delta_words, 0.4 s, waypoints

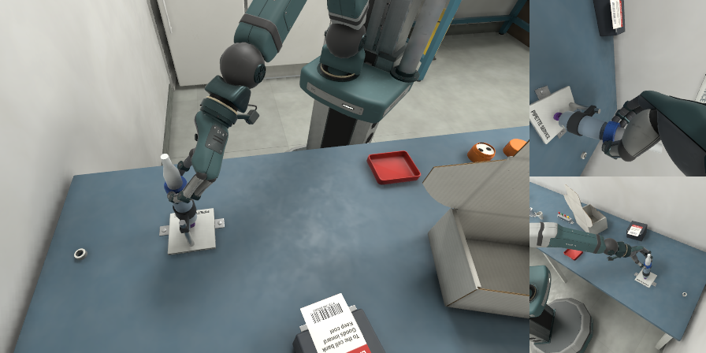R -154 417 315, -72 69 -12, 18 2 -98, 33, tips 15 22 124, 21 69 125, 4 70 125. Base. Camera 576, 0 78 63, 100 0 0

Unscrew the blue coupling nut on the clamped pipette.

R left 4 up 1 near 3 tipaway 1 cw 18 tipright 24 open 10t500494500i500506500m500506500 B500500500
